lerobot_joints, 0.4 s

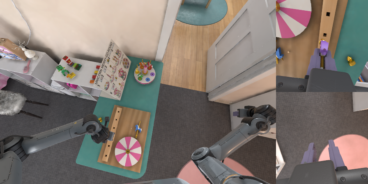R joints 4 5 62 100 -7 -91 -39, 279 -660 234, 13 -22 -97, -29 -94 18, 30. L joints 40 46 -89 116 -68 -45 -51, 242 187 139, 0 0 -100, 36 93 0, 12. Torso joints 673. Base. Head -6 69. Camera 216 -5 960, 36 -4 -93, -10 -100 0
{"right_j1.pos": 3.8, "right_j2.pos": 5.3, "right_j3.pos": 61.8, "right_j4.pos": 100.1, "right_j5.pos": -6.7, "right_j6.pos": -91.4, "right_j7.pos": -39.3, "right_grip.pos": 32, "left_j1.pos": 39.8, "left_j2.pos": 46.1, "left_j3.pos": -89.1, "left_j4.pos": 115.5, "left_j5.pos": -68.3, "left_j6.pos": -45.5, "left_j7.pos": -51.2, "left_grip.pos": 13, "t1.pos": 672.9, "forward.pos": 0.0, "left.pos": 0.0, "turn_left.pos": 0.0, "pan.pos": -5.6, "tilt.pos": 68.8}

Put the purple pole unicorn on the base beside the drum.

{"right_j1.pos": 3.9, "right_j2.pos": 5.3, "right_j3.pos": 61.8, "right_j4.pos": 100.1, "right_j5.pos": -6.7, "right_j6.pos": -91.4, "right_j7.pos": -39.3, "right_grip.pos": 32, "left_j1.pos": 39.8, "left_j2.pos": 46.1, "left_j3.pos": -89.1, "left_j4.pos": 115.6, "left_j5.pos": -68.3, "left_j6.pos": -45.5, "left_j7.pos": -51.1, "left_grip.pos": 0, "t1.pos": 672.9, "forward.pos": 0.0, "left.pos": 0.0, "turn_left.pos": -7.3, "pan.pos": -5.6, "tilt.pos": 68.8}
